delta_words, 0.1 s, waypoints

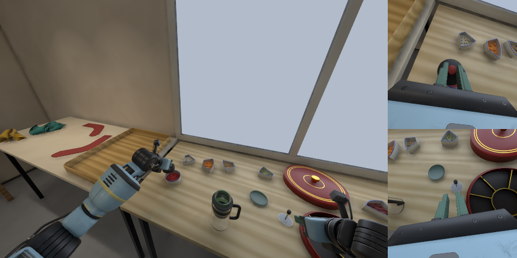R 364 462 255, 5 75 66, 100 0 -8, 17. L -139 468 538, 24 69 68, 94 0 -34, 20. Base. Camera 580, 0 44 90, 100 0 0

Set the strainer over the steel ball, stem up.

R right 10 down 14 away 2 tipaway 1 cw 1 L down 1 tipaway 0 close 20 B500500500
